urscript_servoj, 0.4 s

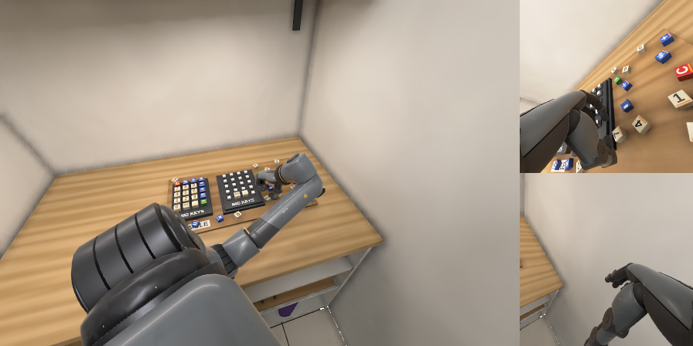R joints 95 68 -53 136 85 -98 89, 450 -54 408, 0 1 -100, 100 -1 0, 96, tips 17 -13 122, 29 106 123, 6 107 125, -18 107 121. L joints 10 14 2 99 -30 -115 71, 452 436 48, -22 4 -98, -2 -100 -4, 15, tips 17 -25 108, 26 -68 109, 6 -44 75, -13 -40 67. Torso joints 665. Base. Head 50 42. Camera 105 64 607, 48 57 -67, 76 -65 0
servoj([1.6581, 1.1847, -0.9268, 2.3661, 1.4881, -1.7117, 1.5486]) # right
rq_move(0) # right
set_thumb([0.017, -0.013, 0.122]) # right
set_index([0.029, 0.106, 0.123]) # right
set_middle([0.006, 0.107, 0.125]) # right
set_ring([-0.018, 0.107, 0.121]) # right
servoj([0.1750, 0.2396, 0.0343, 1.7198, -0.5153, -2.0051, 1.2377]) # left
rq_move(216) # left
set_thumb([0.017, -0.025, 0.108]) # left
set_index([0.026, -0.068, 0.109]) # left
set_middle([0.006, -0.044, 0.075]) # left
set_ring([-0.013, -0.040, 0.067]) # left
set_torso([0.665])
set_base([0.000, 0.000, 0.0000])
set_head([0.8677, 0.7295])

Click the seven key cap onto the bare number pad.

servoj([1.6578, 1.1865, -0.9251, 2.3688, 1.4897, -1.7120, 1.5495]) # right
servoj([0.1548, 0.2257, 0.0272, 1.6972, -0.5183, -1.9694, 1.2648]) # left
rq_move(218) # left
set_middle([0.006, -0.044, 0.074]) # left
